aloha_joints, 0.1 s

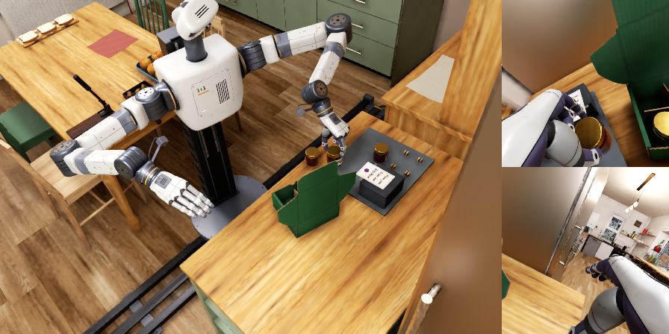R joints 95 78 -75 109 88 -40 24, 590 -301 352, 42 37 -83, 84 19 51, 96, tips 15 -12 123, 21 106 124, 4 106 125, -13 107 122, -28 104 102. L joints 112 63 -115 125 52 -64 91, 540 241 164, 14 -15 -98, -96 -25 -10, 33, tips 15 -13 125, 15 -78 126, 6 -45 63, -10 -42 57, -22 -41 51. Torso joints 659. Base. Camera 1327 -473 1288, -60 29 -74, 54 83 -12
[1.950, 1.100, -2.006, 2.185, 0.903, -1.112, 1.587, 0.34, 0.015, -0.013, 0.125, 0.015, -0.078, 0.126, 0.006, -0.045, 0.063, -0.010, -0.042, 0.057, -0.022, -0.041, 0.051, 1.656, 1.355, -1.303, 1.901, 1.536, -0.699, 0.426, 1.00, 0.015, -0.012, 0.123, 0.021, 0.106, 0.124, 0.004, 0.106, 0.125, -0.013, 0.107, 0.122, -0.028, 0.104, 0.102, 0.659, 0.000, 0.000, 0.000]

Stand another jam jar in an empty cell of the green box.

[1.934, 0.874, -1.950, 2.068, 0.976, -1.248, 1.788, 0.18, 0.016, -0.029, 0.123, 0.016, -0.063, 0.124, 0.006, -0.044, 0.064, -0.010, -0.043, 0.056, -0.022, -0.041, 0.051, 1.655, 1.357, -1.303, 1.902, 1.538, -0.698, 0.424, 1.00, 0.015, -0.012, 0.123, 0.021, 0.106, 0.124, 0.004, 0.106, 0.125, -0.013, 0.107, 0.122, -0.028, 0.104, 0.102, 0.659, 0.000, 0.000, 0.000]
